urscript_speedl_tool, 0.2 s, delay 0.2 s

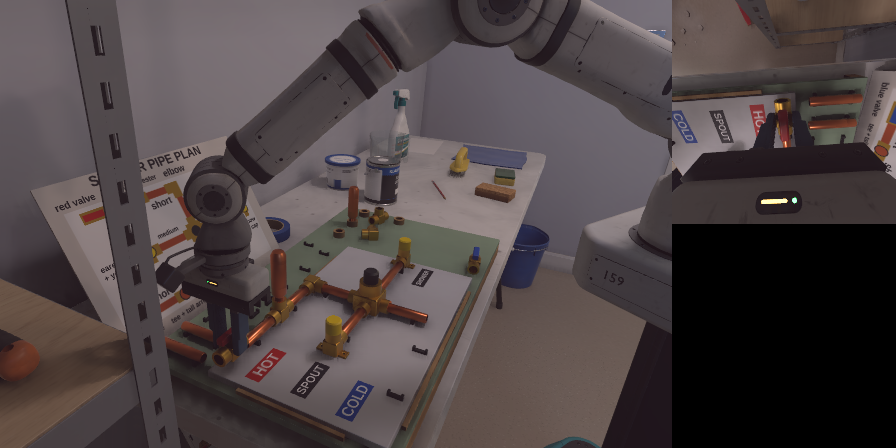R -135 417 531, 0 100 0, -89 0 45, 23. Base. Camera 509, 1 40 91, 100 -3 0

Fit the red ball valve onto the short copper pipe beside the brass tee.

speedl(in_tool([0.003, -0.002, 0.014, 0.00, 0.00, 0.00]), a=5)
rq_move(255)
set_base([0.000, 0.000, 0.00])
